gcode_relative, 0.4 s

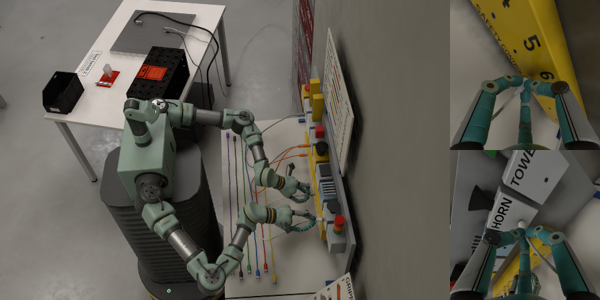R 631 -266 1034, 95 0 -32, -32 0 -95, 2, tips 0 -8 145, 9 5 146, -8 4 145. L 649 -52 875, 76 1 -66, 66 1 76, 6, tips 0 6 141, 12 -6 145, -12 -6 144. Base. Camera 447 -1100 2553, -7 62 -78, 99 -2 -11

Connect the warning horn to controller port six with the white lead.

T1 G91 G1 X0.0 Y0.0 Z0.0 A0.0 B0.0 C0.0 S0.2
T2 G91 G1 X5.9 Y-0.4 Z-1.6 A0.0 B0.0 C0.0 S2.2
T2 M100 (index) 1.0 -1.0 1.0
